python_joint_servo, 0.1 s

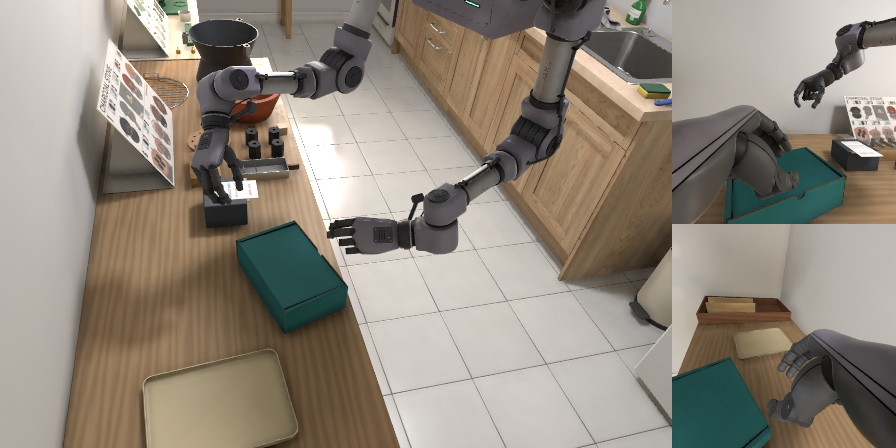R joints 17 -2 87 36 -76 -18, 547 -116 1030, -15 42 -89, 90 44 6, 41, tips 15 19 124, 23 75 125, 5 75 126, -11 40 66, -27 37 59. L joints -17 1 99 78 -47 -46, 381 68 964, 16 -75 -64, -88 19 -44, 28, tips 15 -25 124, 22 -68 125, 5 -68 125, -11 -40 67, -27 -38 60. Torso joints 760. Base. Camera 977 673 1748, -51 -54 -67, -77 64 8
right.servo_j([0.304, -0.037, 1.511, 0.633, -1.324, -0.313])
right.gripper.move(0.041)
right.move_thumb(0.015, 0.019, 0.124)
right.move_index(0.023, 0.075, 0.125)
right.move_middle(0.005, 0.075, 0.126)
right.move_ring(-0.011, 0.040, 0.066)
right.move_little(-0.027, 0.037, 0.059)
left.servo_j([-0.292, 0.018, 1.734, 1.365, -0.815, -0.802])
left.gripper.move(0.028)
left.move_thumb(0.015, -0.025, 0.124)
left.move_index(0.022, -0.068, 0.125)
left.move_middle(0.005, -0.068, 0.125)
left.move_ring(-0.011, -0.040, 0.067)
left.move_little(-0.027, -0.038, 0.060)
torso.move(0.760)
base.move(0.000, 0.000, 0.000)

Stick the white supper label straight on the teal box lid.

right.servo_j([0.305, -0.035, 1.510, 0.636, -1.324, -0.313])
right.gripper.move(0.040)
right.move_index(0.023, 0.074, 0.125)
right.move_little(-0.027, 0.038, 0.060)
left.servo_j([-0.291, 0.018, 1.729, 1.367, -0.814, -0.806])
left.move_index(0.022, -0.069, 0.125)
left.move_middle(0.005, -0.069, 0.125)
left.move_ring(-0.011, -0.040, 0.066)
left.move_little(-0.027, -0.037, 0.060)
base.move(0.004, -0.038, 0.008)
